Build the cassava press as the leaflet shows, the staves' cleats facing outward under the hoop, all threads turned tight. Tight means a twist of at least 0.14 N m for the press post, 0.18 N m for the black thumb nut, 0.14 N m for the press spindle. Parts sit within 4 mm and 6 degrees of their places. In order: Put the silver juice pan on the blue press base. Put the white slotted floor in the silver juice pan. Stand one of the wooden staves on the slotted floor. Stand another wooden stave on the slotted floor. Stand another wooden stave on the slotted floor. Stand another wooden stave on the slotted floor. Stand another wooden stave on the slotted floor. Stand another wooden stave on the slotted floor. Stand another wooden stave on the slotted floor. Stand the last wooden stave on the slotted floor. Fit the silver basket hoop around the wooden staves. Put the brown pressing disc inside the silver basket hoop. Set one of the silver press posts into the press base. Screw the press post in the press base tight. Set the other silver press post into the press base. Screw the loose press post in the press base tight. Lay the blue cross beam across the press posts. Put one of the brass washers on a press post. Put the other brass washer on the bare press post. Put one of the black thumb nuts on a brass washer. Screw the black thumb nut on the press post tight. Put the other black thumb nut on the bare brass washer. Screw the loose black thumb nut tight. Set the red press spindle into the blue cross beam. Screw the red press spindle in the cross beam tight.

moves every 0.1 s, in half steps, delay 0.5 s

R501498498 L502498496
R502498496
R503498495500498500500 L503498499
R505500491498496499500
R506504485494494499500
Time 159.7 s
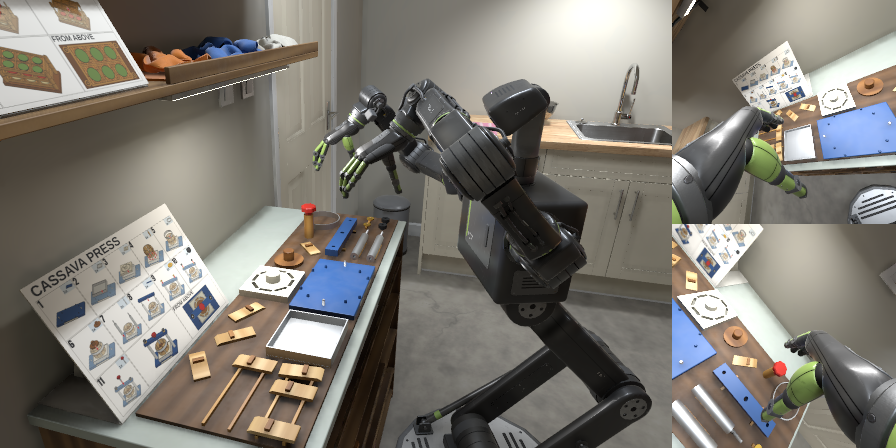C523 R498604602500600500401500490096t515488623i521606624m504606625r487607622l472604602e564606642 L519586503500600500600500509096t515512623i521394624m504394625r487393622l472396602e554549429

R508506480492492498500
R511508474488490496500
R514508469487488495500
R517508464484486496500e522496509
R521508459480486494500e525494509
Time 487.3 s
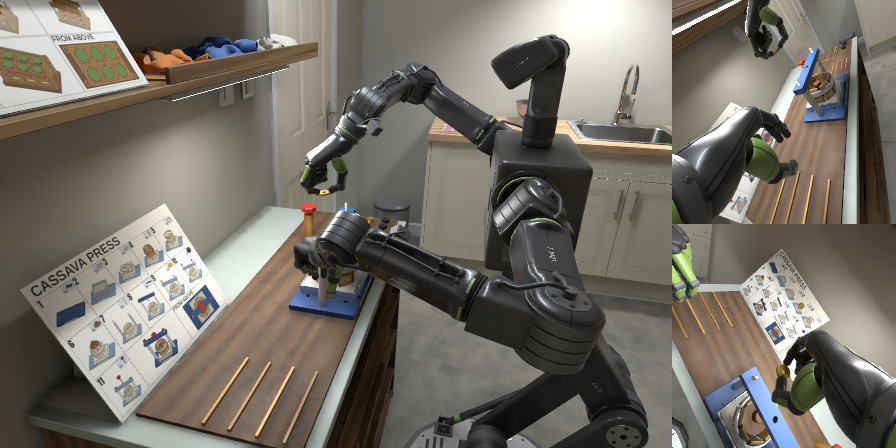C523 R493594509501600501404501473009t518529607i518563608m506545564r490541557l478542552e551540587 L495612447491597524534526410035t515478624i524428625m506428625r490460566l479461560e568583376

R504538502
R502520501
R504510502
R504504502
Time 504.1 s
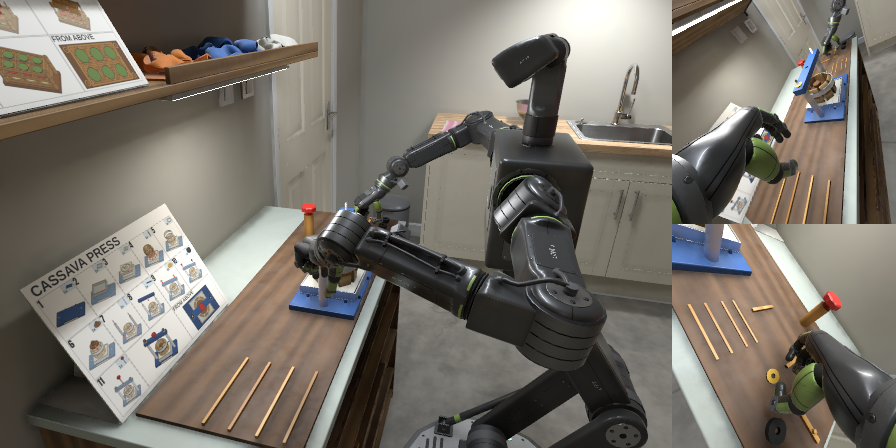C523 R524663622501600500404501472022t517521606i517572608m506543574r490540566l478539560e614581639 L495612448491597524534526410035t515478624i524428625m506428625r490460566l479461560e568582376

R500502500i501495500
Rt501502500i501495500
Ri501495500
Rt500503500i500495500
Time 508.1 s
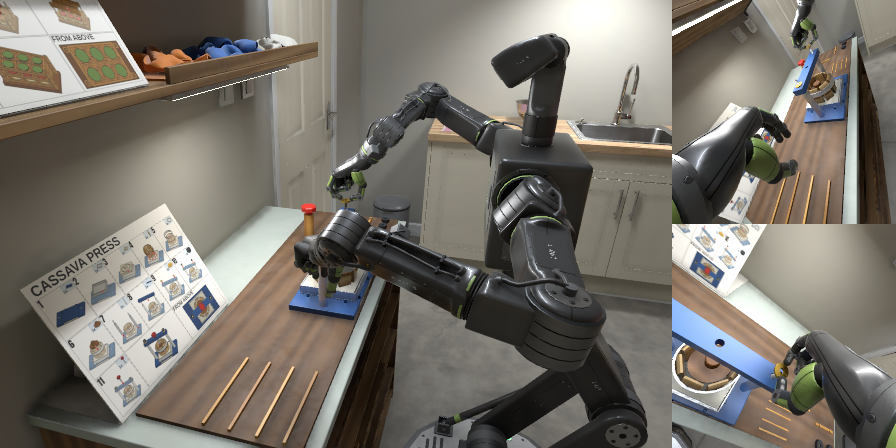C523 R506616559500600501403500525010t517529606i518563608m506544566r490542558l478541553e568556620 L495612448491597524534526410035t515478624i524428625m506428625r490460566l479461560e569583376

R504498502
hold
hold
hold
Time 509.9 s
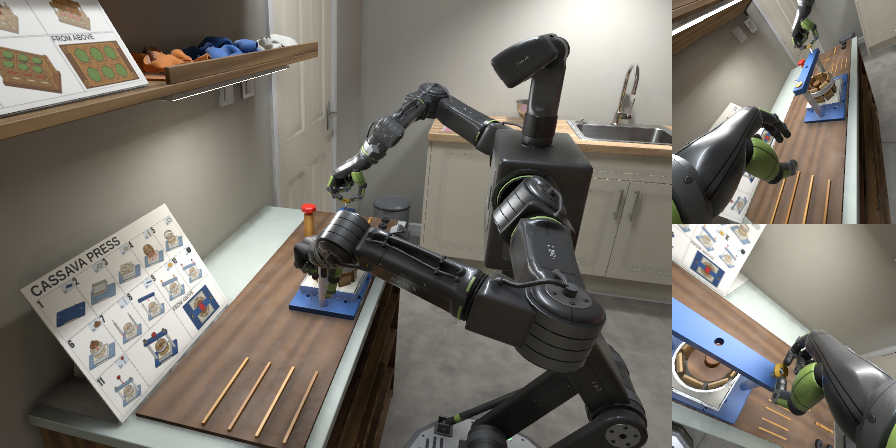C523 R506616560501600500403501525010t517529607i518563608m506544567r490542560l479540554e569557620 L495612448491597524534526410035t515478624i524428625m506428625r490460566l479461560e569583376

R503498504
hold
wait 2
R502500501
R502502501501500498500
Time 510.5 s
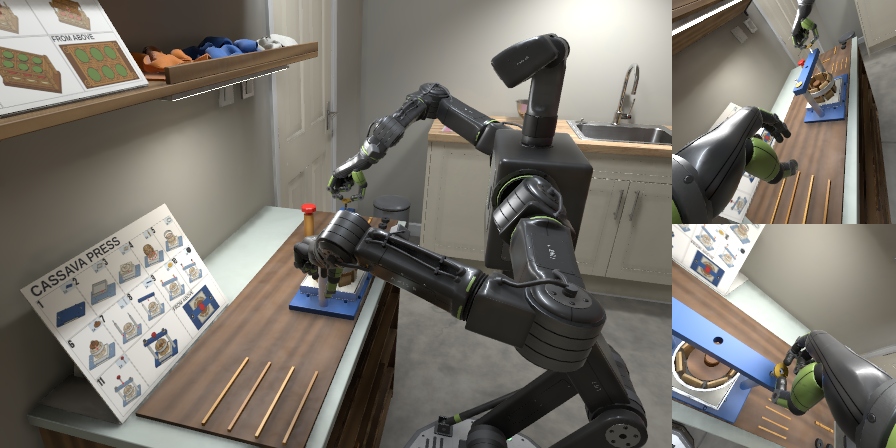C523 R506616560501600500403501525010t517529607i518563608m506544567r490542560l479540554e569557621 L495612448491597524534526410035t515478624i524428625m506428625r490460566l479461560e569583376

R502504501
R502504501
R502504501
R504504502
R504504502
R504504502
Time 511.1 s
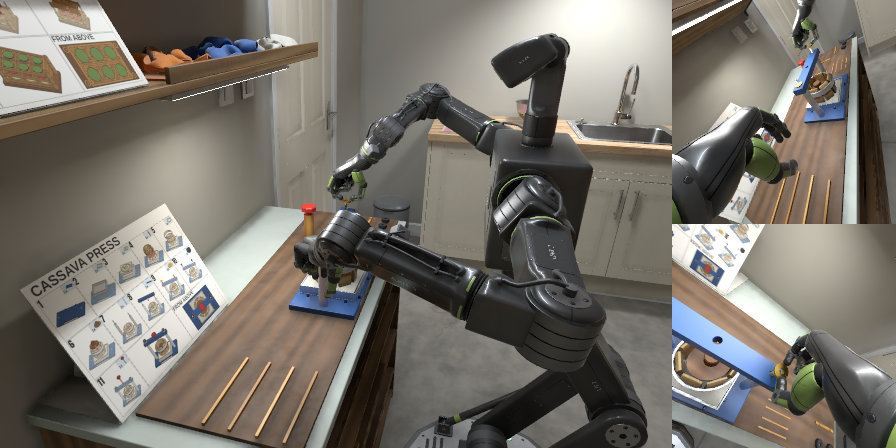C523 R506616560502600500403502525010t517529607i518563608m506544567r490542560l479540554e569557621 L495612448491597524534526410035t515478624i524428625m506428625r490460566l479461560e569583376

R502504501
R502504501
hold
R504500502
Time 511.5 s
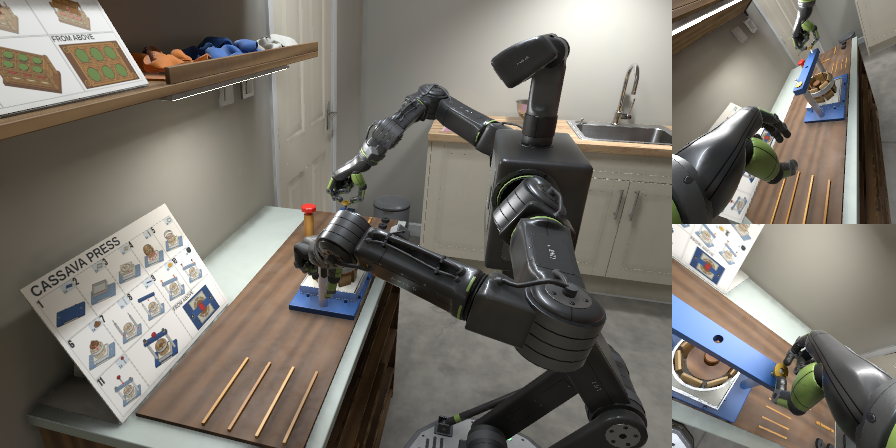C523 R506618560502600500403502525010t517529607i518563608m506544567r490542560l479540554e569558621 L495612448491597524534526410035t515478624i524428625m506428625r490460566l479461560e569583376

hold
hold
hold
R501510503
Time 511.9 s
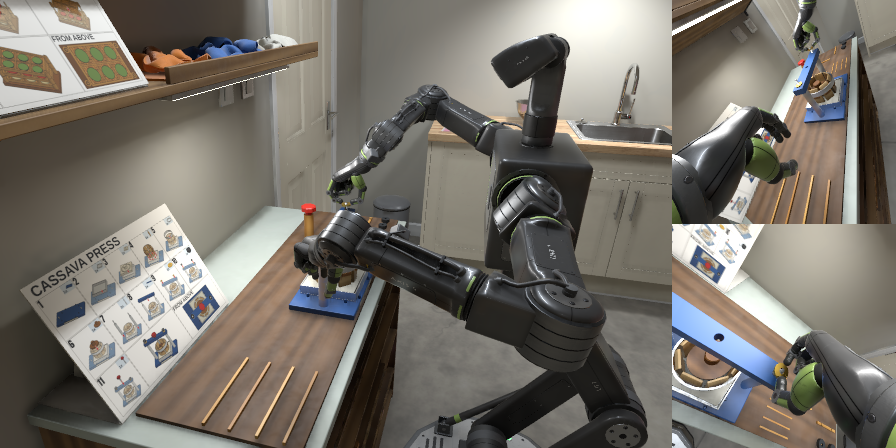C523 R506619560502600500403502525010t518529607i518563608m506544567r490542560l479540554e568558621 L495612448491597524534526410035t515478624i524428625m506428625r490460566l479461560e569583376

R501522503
R504520502
R504510502
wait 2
Rt499501499i500497499m500500501
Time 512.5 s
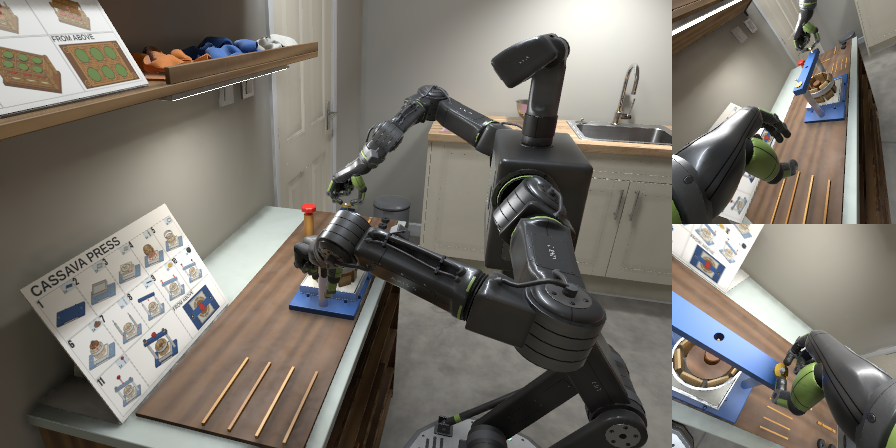C523 R506620560502600500403502525010t518529607i518563608m506544567r490542560l479540554e568559621 L495612448491597524534526410035t515478624i524428625m506428625r490460566l479461560e569583376

R502500501498502499500i500499500m500500501
Rt500499500i500501500m500500499
R504496502t500496501i500503500m500500499
R504482502t500494500i500506500e504484497
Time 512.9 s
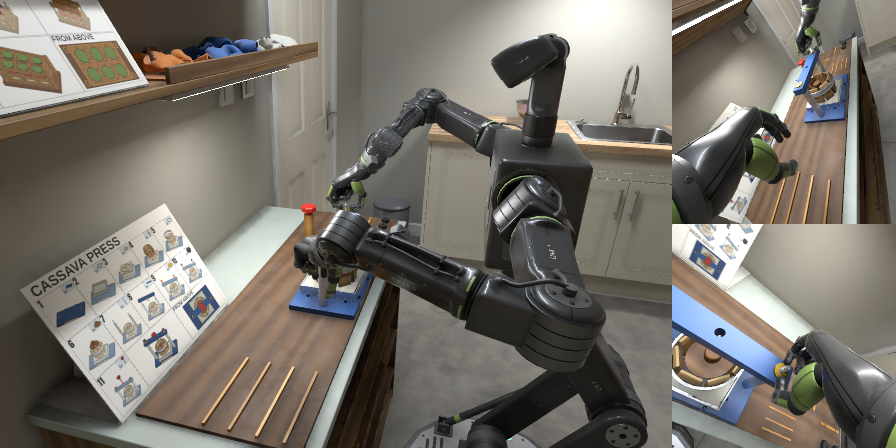C523 R506623560502600500403502525010t518529607i518563608m506544567r490542560l479540554e568561621 L495612448491597524534526410035t515478624i524428625m506428625r490460566l479461560e569583376

R502464501t499492500i499510500m500500503r500500502l500500502
R502456501501498503500t499495499m500500505l500499504
R504458502m500500506
R504474502500500500500i499501500r500500502
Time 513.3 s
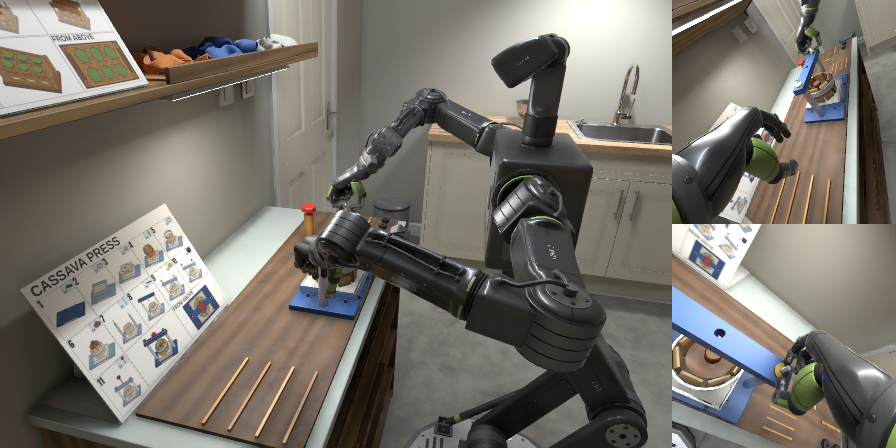C523 R506623560502600500403502525010t517528607i518563608m506544567r490542560l479540554e568561621 L495612448491597524534526410035t515478624i524428625m506428625r490460566l479461560e569583376

R502490501r500500502l500500502
Rm500500501
Rr500500502
Rr500499501
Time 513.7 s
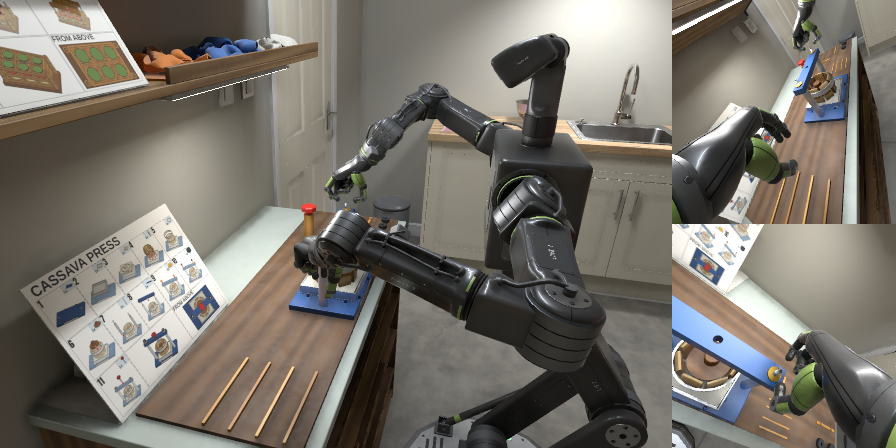C523 R506615560501600500403501525024t516520607i517574608m506544572r490542562l478539557e570556621 L495612448491597524534526410035t515478624i524428625m506428625r490460566l479461560e569583376

Rt501499504i500503506m500500505r500499501
Rt502490513i501513514m499502521r500499501
Rt500479517i504525516m498523542
Rt498472512i504524510m500555544r500499501
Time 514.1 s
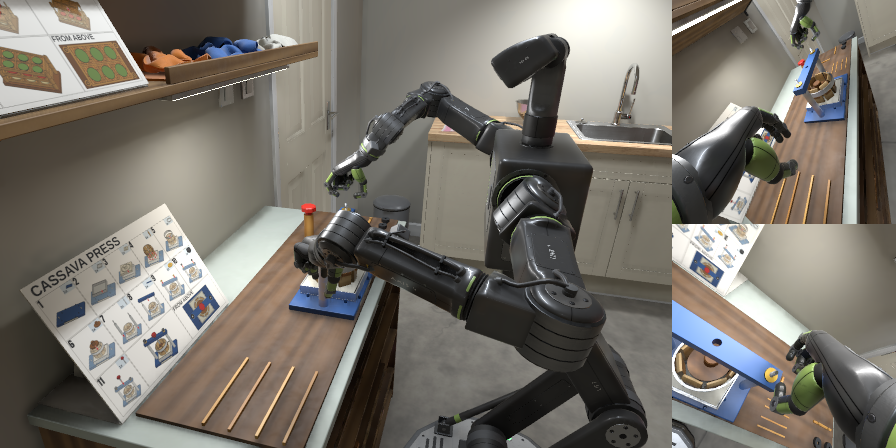C523 R506614560502600500403502525023t516520606i516574608m506544574r490542564l478539559e570556620 L495612448491597524534526410035t515478624i524428625m506428625r490460566l479461560e568583376

Rt499477504i506517503m501553529
Rt499488500m502537510
Rt499496499i503503499m501518500
hold
R504494502t499507501i501495500m500495499
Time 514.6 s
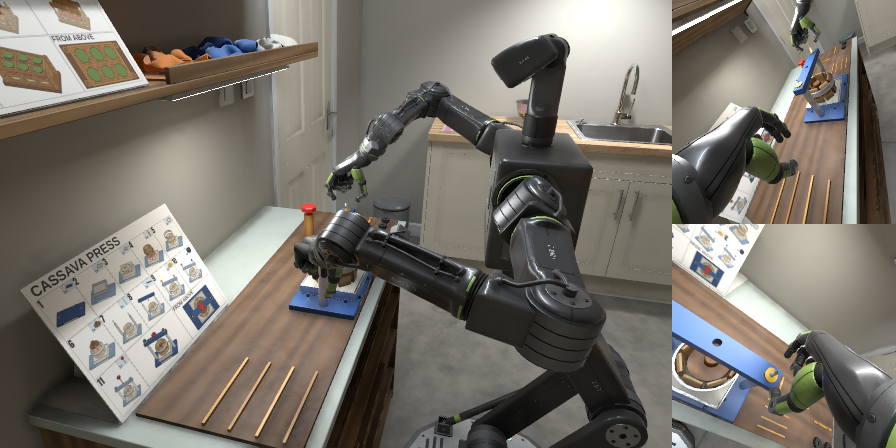C523 R506614560502600500403502525042t518510619i517588622m505547597r490541565l478539559e570556620 L495612448491597524534526410035t515478624i524428625m506428625r490460566l479461560e569583376

R504476502t500511501i501489500m500489500
R503456504t500515501m500488500
R505442507500494500500t500512500m500488500
R511442517500486500500t500511500i500493499m500488500
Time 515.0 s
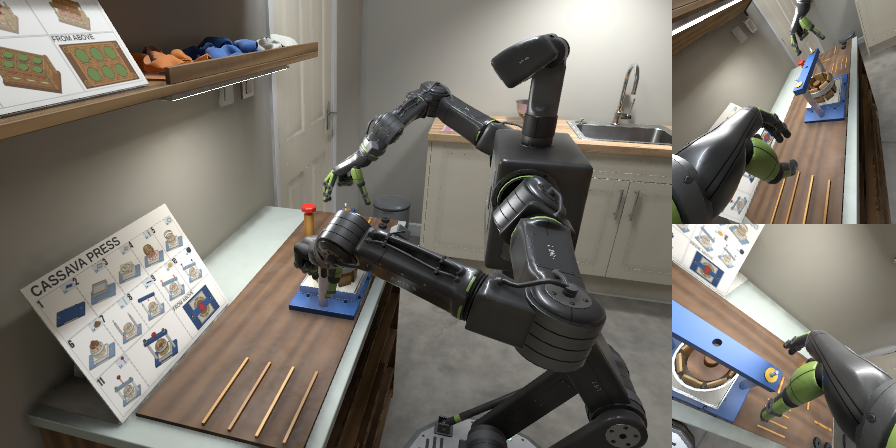C523 R506614560502600500403502525096t516488623i523604625m506602626r490540566l478539559e570556620 L495612448491597524534526410035t515478624i524428625m506428625r490460566l479461560e569583376

R520466540499468502500t500513500i500489500m500488500e559506538
R528494562499452502500t500512500i500488500m500488500
R535504575499442502500t500504500i500490500m500495500
R538498579499438502500t500502500i500495500m500495500
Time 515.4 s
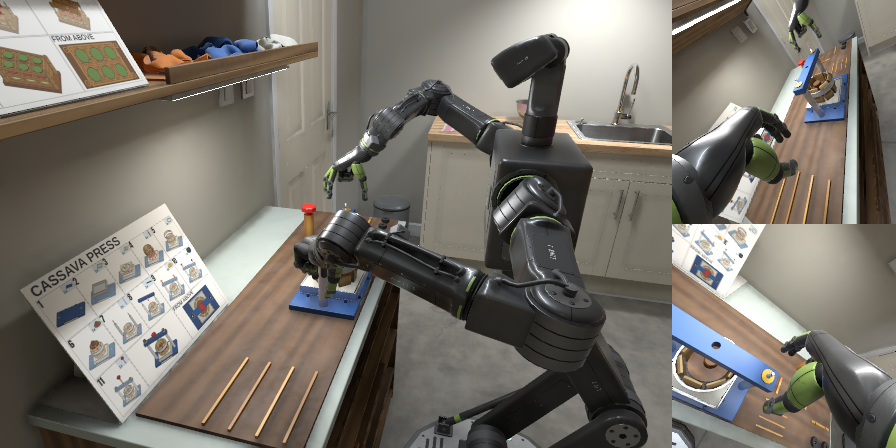C523 R506610560502600500403502525079t515499625i524592626m506595625r490540566l478539559e570554620 L495612448491597524534526410035t515478624i524428625m506428625r490460566l479461560e569583376

R536494578499438502500t500502500i500497500
R535496575500438500500r500500499
R534498577500436500500i500499500r500501500
R534498577500436500500t500503500i500497500m500498500r500500499l501500500
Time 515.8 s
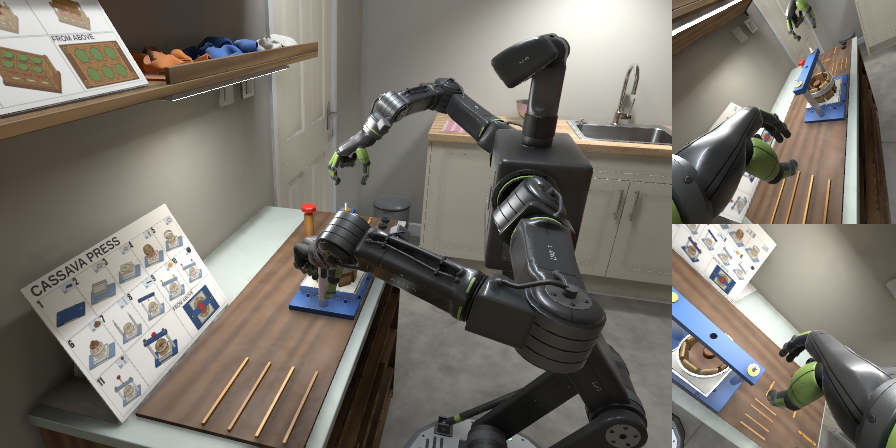C523 R510603568502600500400502503052t515514625i524582625m506580625r490540566l478539559e582556628 L495612448491597525534526410035t515478624i524428625m506428625r490460566l479461560e569583376

R536500578501436503500t500501500i500499500m500500499r500500501
R537500576501436503500m500501500
R535498575500436500500m500501500e500502500
R535500575500438500500e489496499
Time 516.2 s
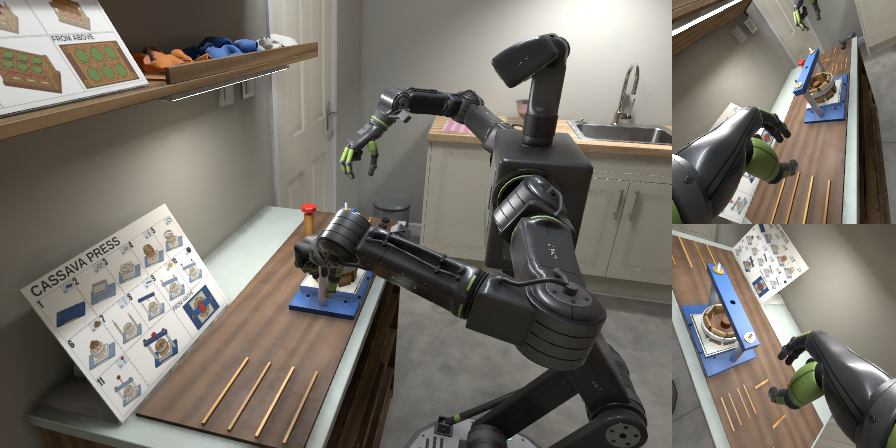C523 R517603584502600499409501459044t515517625i524576625m506576625r490540566l478539559e601566636 L495612448491597524534526410035t515478624i524428625m506428625r490460566l479461560e568582376

R534512572502438501500
R533530570503440499500
R530554563503446499500
R525576556503452499500
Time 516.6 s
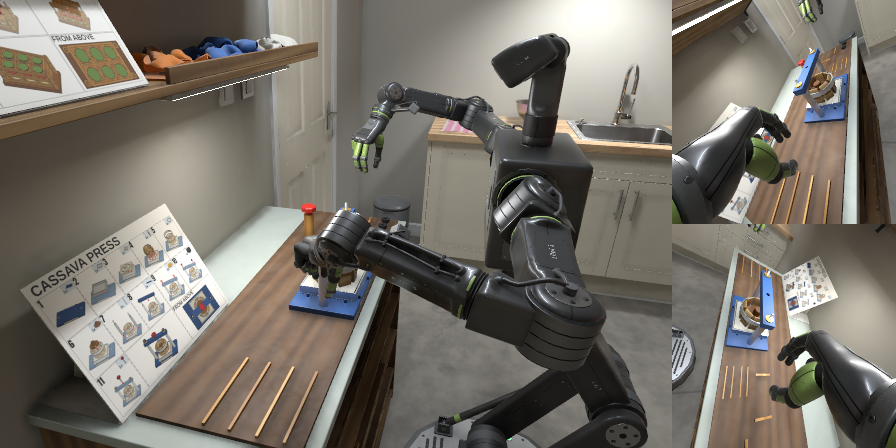C523 R524603601501600499438500422041t515519625i524575625m506575625r490540566l479540559e608571638 L495612448491597524534526410035t515478624i524428625m506428625r490460566l479461560e568582376

R521590545503462499500
R519596537503470499500
R515596528502474501500e481516497
R514600525502476501500
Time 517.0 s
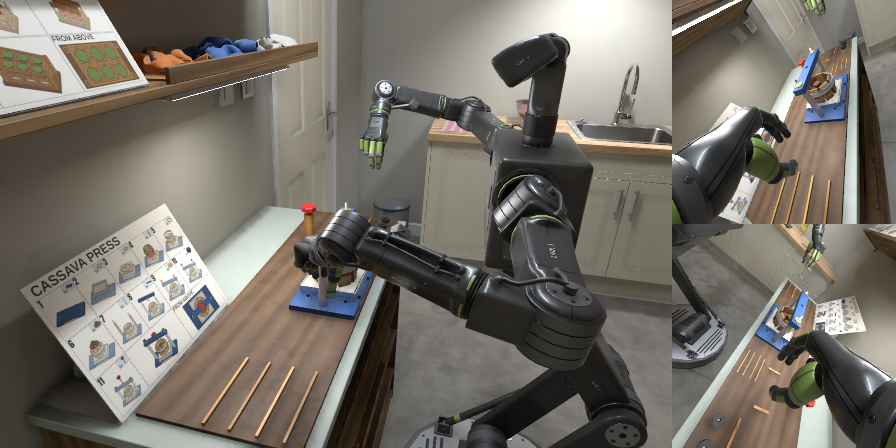C523 R531606616501600498478498403042t515519625i524575625m506576625r490540566l479540559e605572638 L495612448491597524534526410035t515478624i524428625m506428625r490460566l479461560e568582376

R512600524502480501500
R512596524503480499500
R509568518500484500500
R506542510500490500500
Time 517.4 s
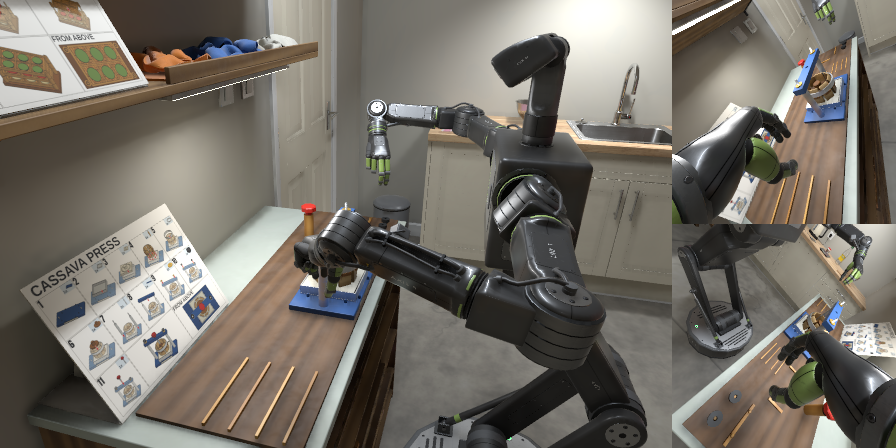C523 R536624627501600498507498400042t515519625i524575625m506576625r490540566l479540559e602577638 L495612448491597524534526410035t515478624i524428625m506428625r490460566l479461560e568582376

R504520505
R504508502502498501500
R502502501
R502502501
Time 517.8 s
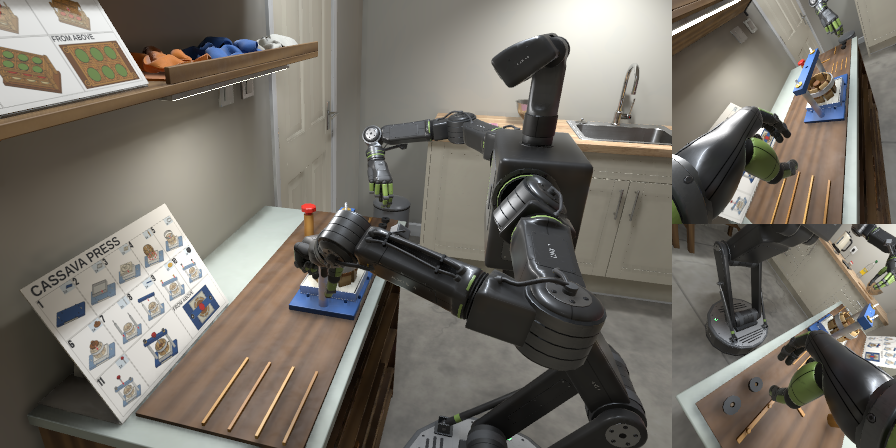C523 R538648633502600499525498403042t515519625i524575625m506576625r490540566l479540559e596583636 L495612448491597524534526410035t515478624i524428625m506428625r490460566l479461560e568582376

hold
hold
hold
R503498499
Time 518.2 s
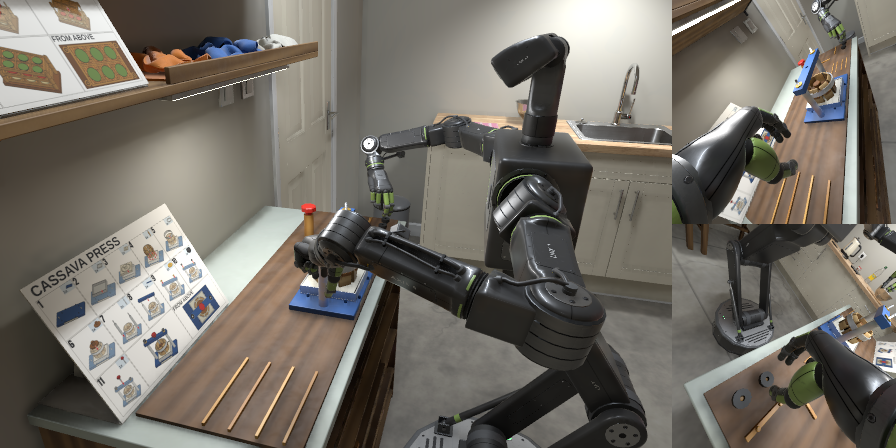C523 R539652634501600499528498404042t515519625i524575625m506576625r490540566l479540559e595584636 L495612448491597524534526410035t515478624i524428625m506428625r490460566l479461560e569582376

hold
hold
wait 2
R502498496
hold
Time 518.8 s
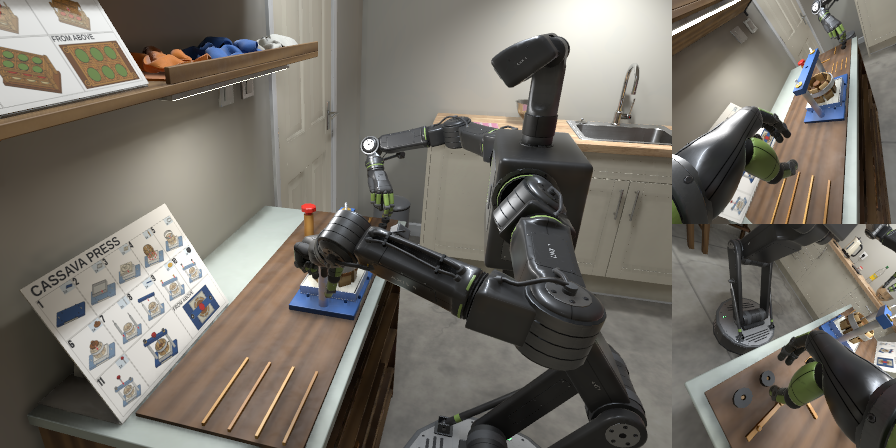C523 R539653634501600499528499404042t515519625i524575625m506576625r490540566l479540559e595584636 L495612448491597524534526410035t515478624i524428625m506428625r490460566l479461560e569582376

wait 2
R501520498
R501540498
R500546500
R500542500
R501534498
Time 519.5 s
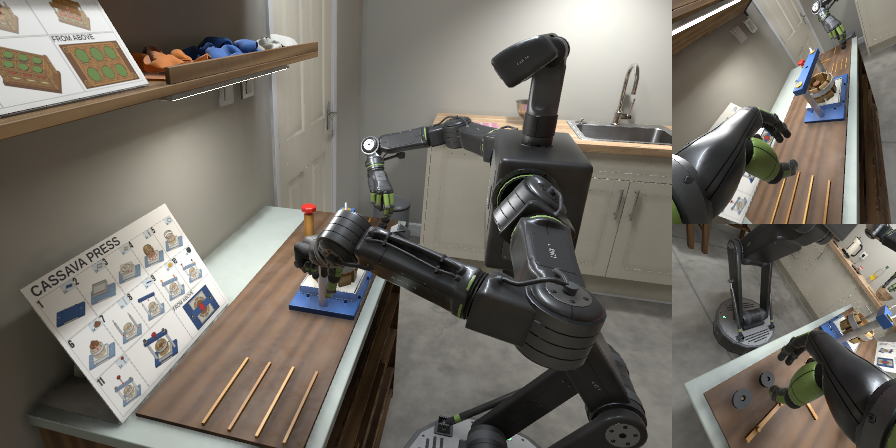C523 R539653634501600499528499404042t515519625i524575625m506576625r490540566l479540559e595584636 L495612448491597524534526410035t515478624i524428625m506428625r490460566l479461560e569582376

R501526498t500505500i500495500m500495500e488504496
R503516499
R500506500t500505500i500495500m500495500
Rt500505500i500495500m500495500
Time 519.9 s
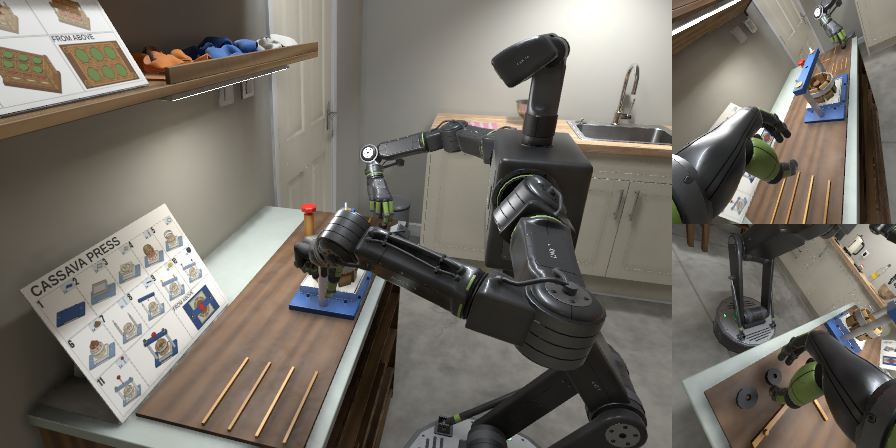C523 R539661634502600499528498404042t515519625i524575625m506576625r490540566l479540559e593587635 L495612448491597524534526410035t515478624i524428625m506428625r490460566l479461560e568582376

Ri500495500m500495500
Rt499505500i500494500m500495500
Rt499505500i500494500m500495500
Rt499501500i500497500m500495500
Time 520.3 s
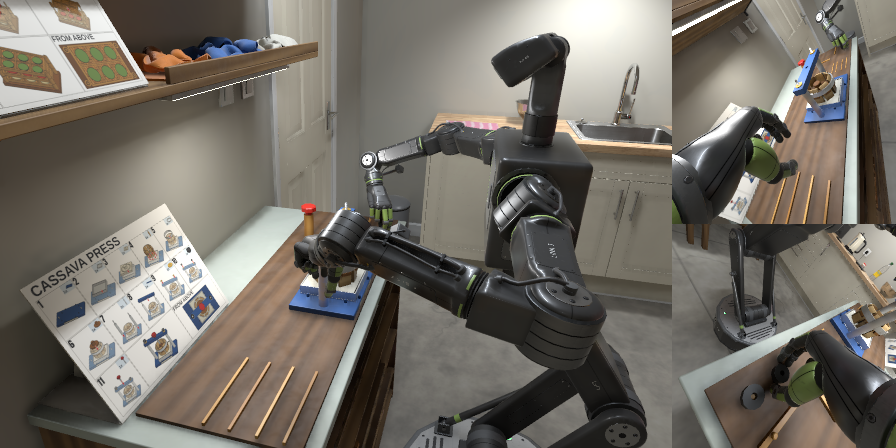C523 R539666633501600499528498404033t515523625i524571625m506571625r490540566l479540559e591589634 L495612448491597524534526410035t515478624i524428625m506428625r490460566l479461560e569582376

Rt500505498i499498499m500499499
Rt501512497i499495498m500497498r500500498l500500499
Rt501519495i499493498m500494497r500500497l500500497
R503498499t501519495i499491497m500492497
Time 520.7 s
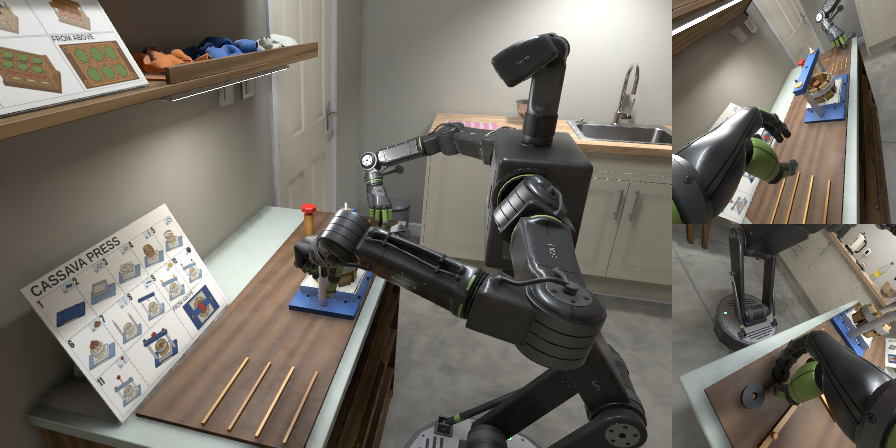C523 R539666633501600499528498404024t515525625i524564626m506565625r490540566l479540559e591589634 L495612448491597524534526410035t515478624i524428625m506428625r490460566l479461560e569582376

Rr500500497
R503494499i498491497r500500497l501501498
R503476499t502518495l501501498
R501452498r500500497l500501498
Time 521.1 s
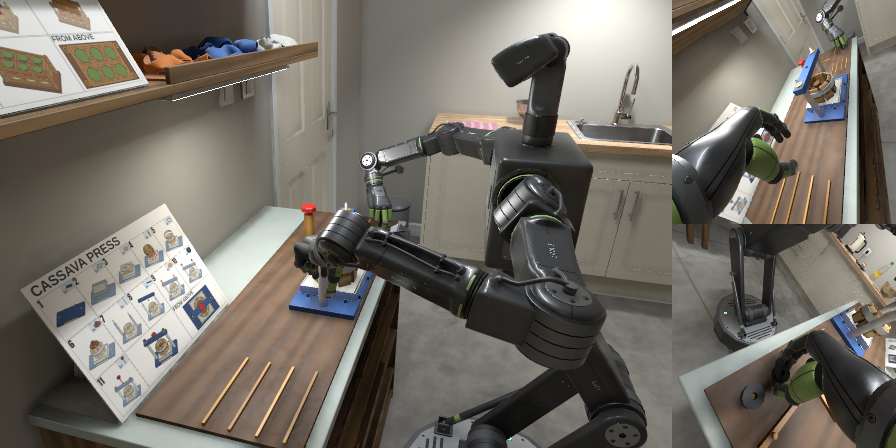C523 R539666633501600499528498404023t515527624i524564625m506565625r490540565l479540559e591589634 L495612448491597524534526410035t515478624i524428625m506428625r490460566l479461560e568582376

R501428498
R501414494r500500497l500500498
R498404487
R494402481r500501498l500501498
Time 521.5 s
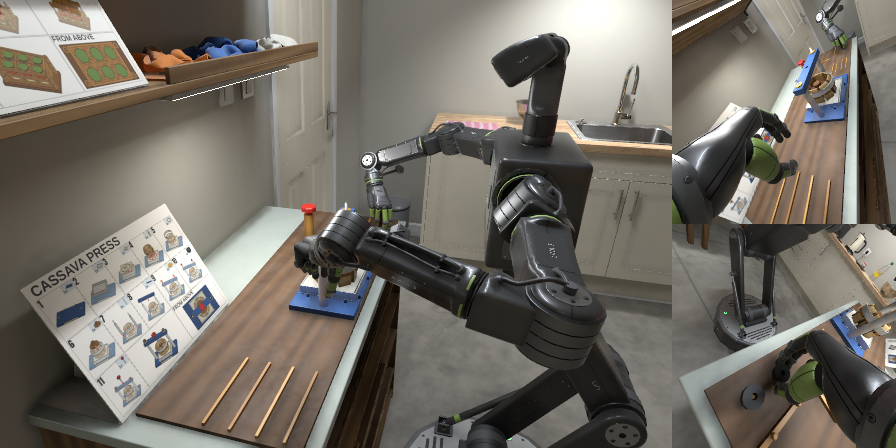C523 R539666633501600499528498404021t515528624i524563625m507565625r490540562l479540556e591589634 L495612448491597524534526410035t515478624i524428625m506428625r490460566l479461560e569582376

R492400473e505466503 Le498500499
R489398465e500464500
R486400459497500501500m499492497r499501499l500500499e496470498
R482404452e488476496
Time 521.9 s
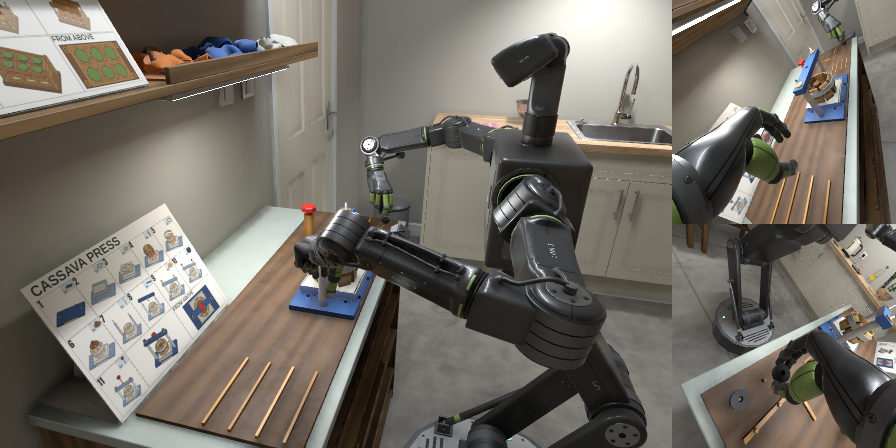C523 R538650633501600499528499404021t515527624i524563625m507565625r490540559l479541553e595584636 L495612448491597524534526410035t515478624i524428625m506428625r490460566l479461560e569582376

R477416440e479474493
R470432428r500502499
R465456412
R463480404
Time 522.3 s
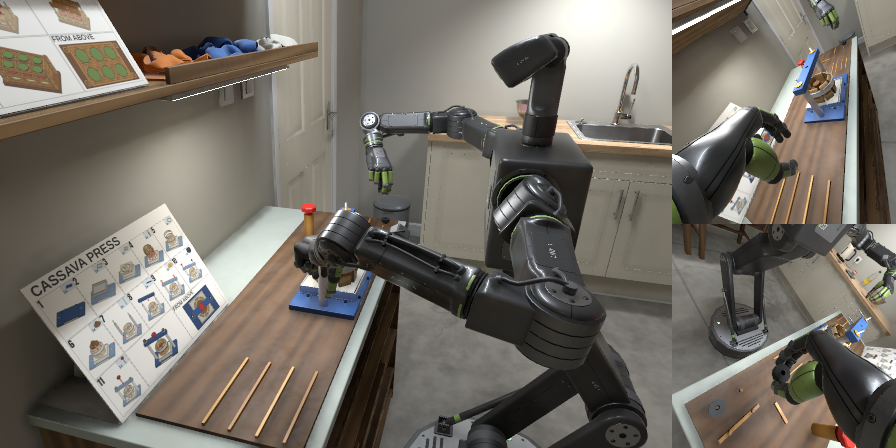C523 R536629627501600499528499404021t515528624i524563625m507564625r490541557l478542552e597577637 L495612448491597524534526410035t515478624i524428625m506428625r490460566l479461560e568582376

R460494400500500500500e453488482
R457498401
R460498400
R460498400
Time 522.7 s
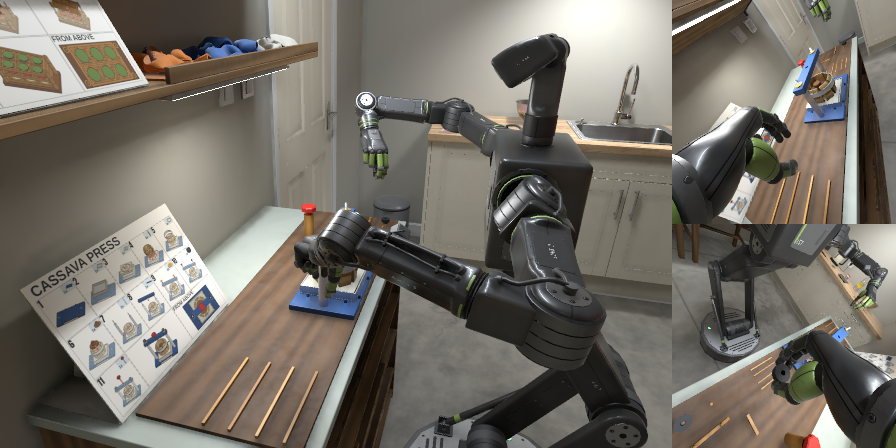C523 R530612613501600499528499404021t515528624i524563625m506564625r490542556l478542551e593572635 L495612448491597524534526410035t515478624i524428625m506428625r490460566l479461560e568582376

R459498402e437492465
R458498399e436490459
R459486402e438482454
R463478411
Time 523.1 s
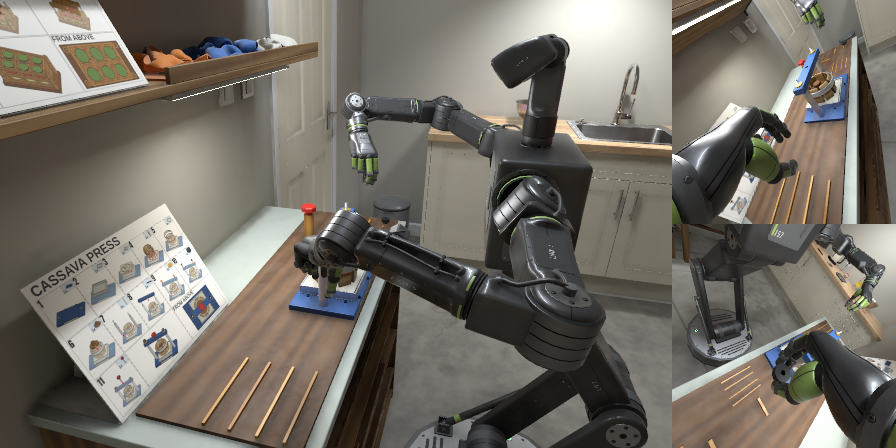C523 R521611591501600499528499404021t515528624i524563625m506564625r490543556l478542551e583569631 L495612448491597524534526410035t515478624i524428625m506428625r490460566l479461560e568583376

R476486438
R490500468
R499508493
R502508501
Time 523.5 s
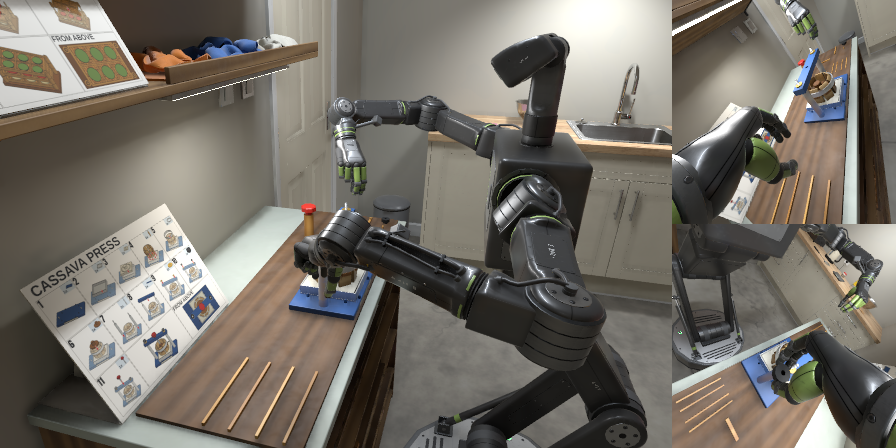C523 R512611570501600499528499404021t515528624i524563625m506564625r490543556l478542551e570568624 L495612448491597524534526410035t515478624i524428625m506428625r490460566l479461560e569582376

R503504504
R504502502
R502500501
hold
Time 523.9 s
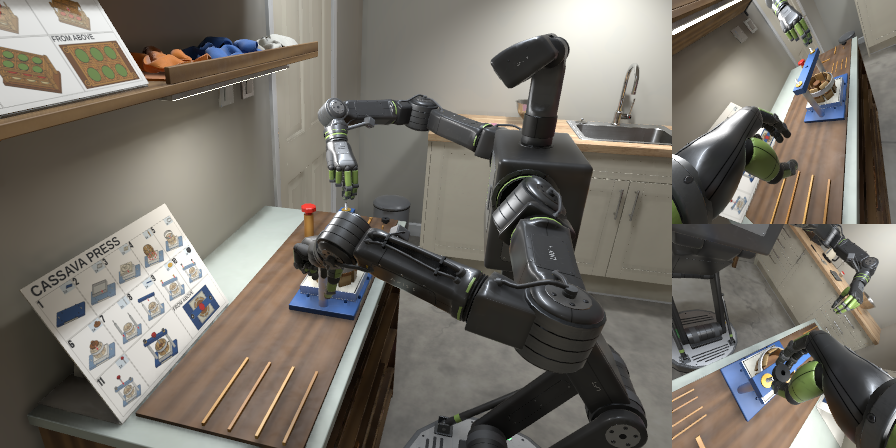C523 R507610558501600499528499404021t515528624i524563625m506564625r490543556l478542551e561566617 L495612448491597524534526410035t515478624i524428625m506428625r490460566l479461560e569583376

hold
hold
hold
hold
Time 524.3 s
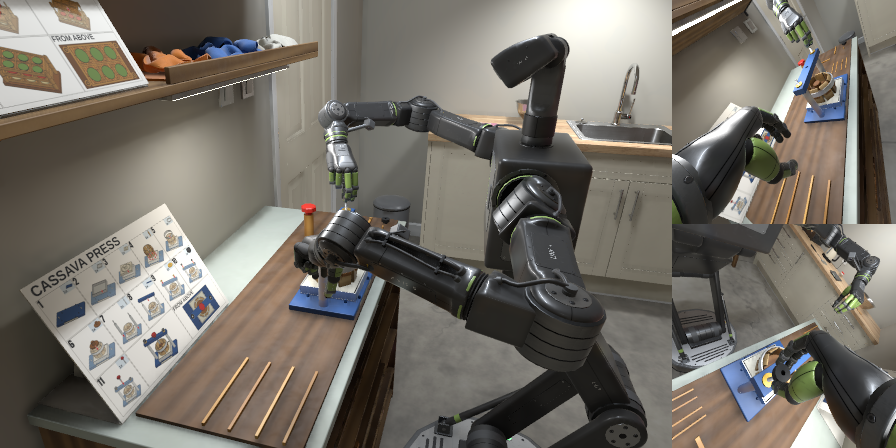C523 R507611558501600499528499404021t515528624i524563625m506564625r490543556l478542551e561567617 L495612448491597524534526410035t515478624i524428625m506428625r490460566l479461560e569582376

R504498502
R504498505
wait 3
R502502501503500499500
R501504503
R503504504503500499500
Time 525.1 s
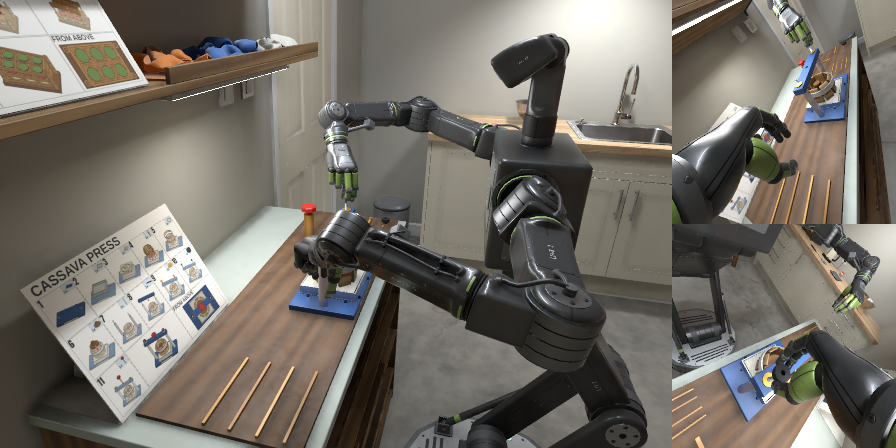C523 R507611558501600499528499404021t515528624i524563625m506564625r490543556l478542551e561567617 L495612448491597524534526410035t515478624i524428625m506428625r490460566l479461560e569582376

R503502504503500499500
R503500504
hold
R504500502
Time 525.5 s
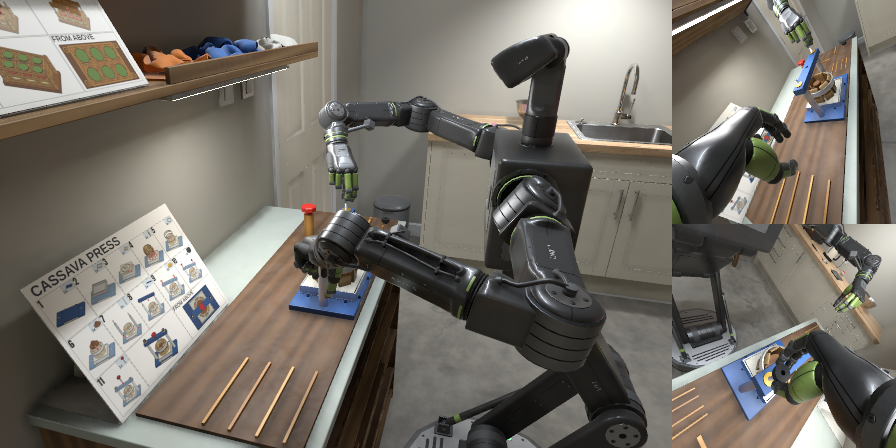C523 R507611558501600500528500404021t515528624i524563625m506564625r490543556l478542551e561567617 L495612448491597524534526410035t515478624i524428625m506428625r490460566l479461560e569582376

hold
hold
hold
hold
hold
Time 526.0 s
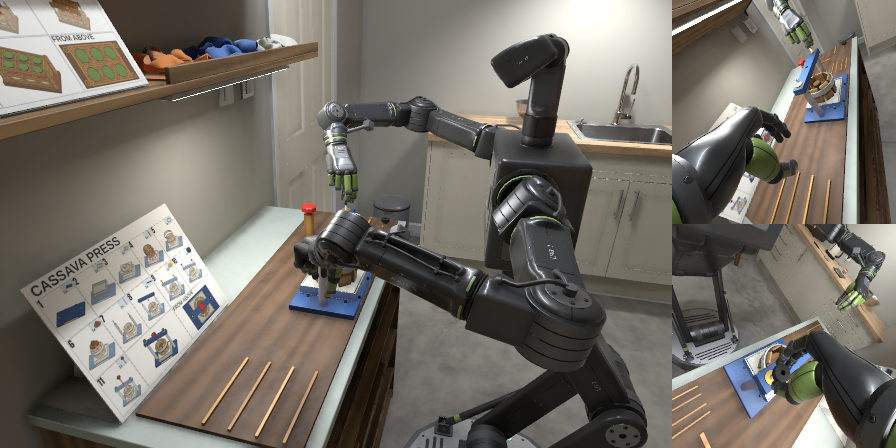C523 R507612559502600502528501404021t515528624i524563625m506564625r490543556l478542551e561567616 L495612448491597524534526410035t515478624i524428625m506428625r490460566l479461560e569582376

hold
R502500501
hold
R500504500
R502504501
R502506501
R503508504
R504508502
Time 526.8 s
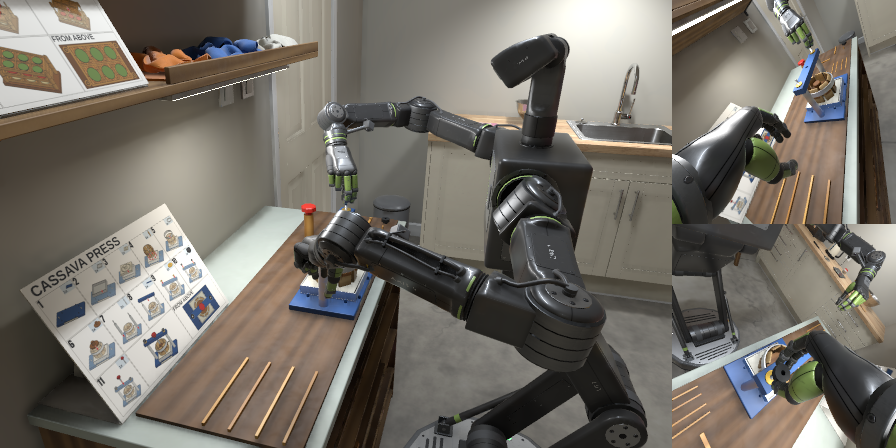C523 R507612559502600502528501404021t515528624i524563625m506564625r490543556l478542551e561567616 L495612448491597524534526410035t515478624i524428625m506428625r490460566l479461560e569582376

R504508502
R502510501
R502510501
R502508501
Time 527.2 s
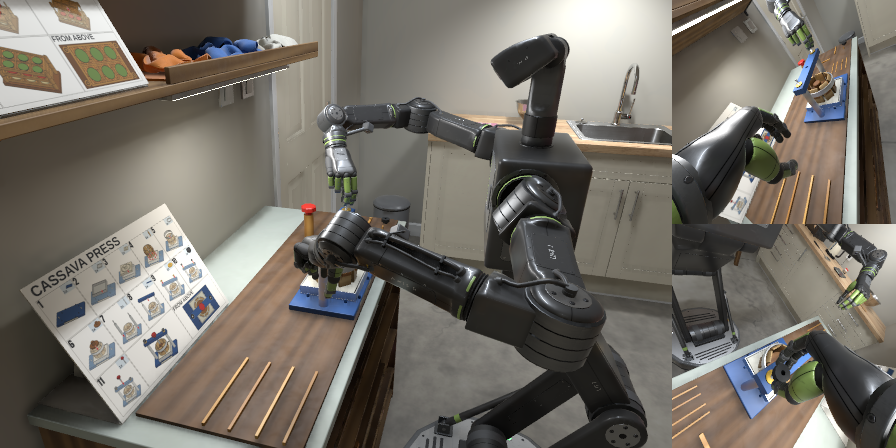C523 R506614559502600502528501404021t515528624i524563625m506564625r490543556l478542551e560568616 L495612448491597524534526410035t515478624i524428625m506428625r490460566l479461560e569582376

R504508502
R504506502
R504498502
hold
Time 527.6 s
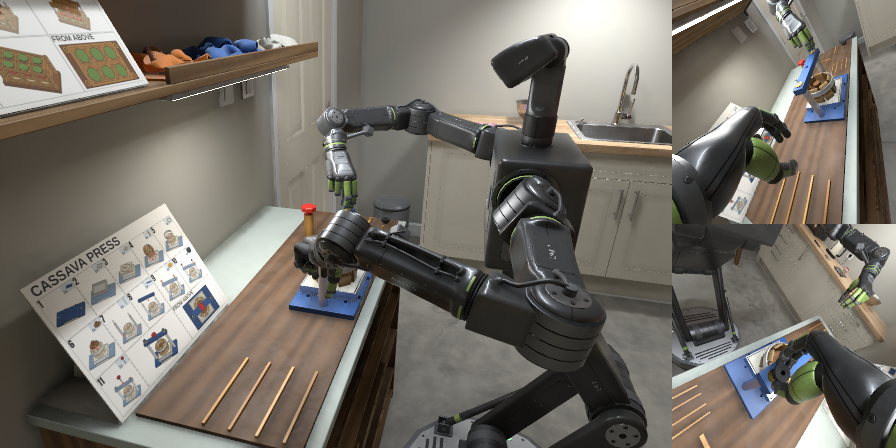C523 R506616559502600501528501404021t515528624i524563625m506564625r490543556l478542551e560569617 L495612448491597524534526410035t515478624i524428625m506428625r490460566l479461560e569582376

hold
hold
hold
hold
R504498500499524502500
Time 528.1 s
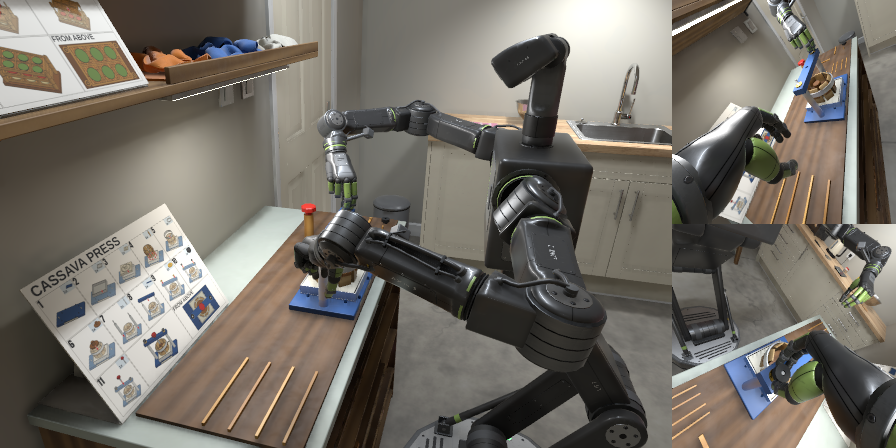C523 R506617559501600501528501404021t515527624i524563625m506564625r490543556l478542551e560570617 L495612448491597524534526410035t515478624i524428625m506428625r490460566l479461560e569582376

R507498499496550503500
R506500501496576503500t502517495i499493498e556488543
R504500500497592501500
R504498500500594500500t503516496m500493498
R504498500498588499500e547454518
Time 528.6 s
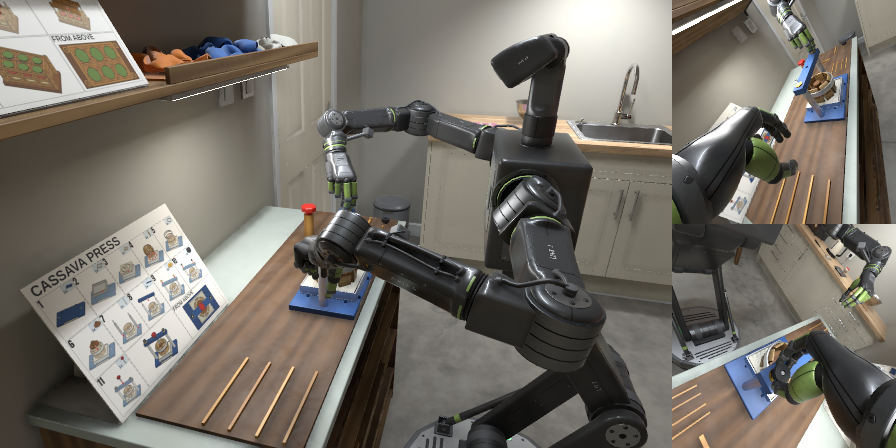C523 R506617559501600501522501402021t515527625i524563625m506564625r490543556l478542551e562570618 L495612448491597524534526410035t515478624i524428625m506428625r490460566l479461560e569582376

R504498500497582501500t504515496m500492497
R504498500499578502500
R504498500500572500500
R504498500498572499500e498446478
